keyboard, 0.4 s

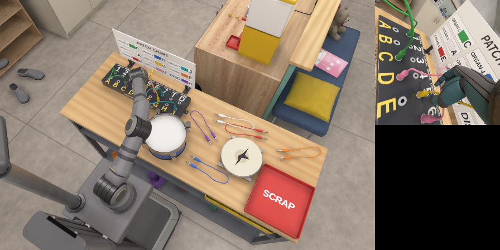R -241 1151 857, 10 100 1, -11 0 99, 14, tips 13 22 104, 13 60 105, 5 37 64. Base. Camera 1259, 0 89 45, 100 0 0

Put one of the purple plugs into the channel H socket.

> r15 x1 index 0 -1 0 middle 0 0 -1
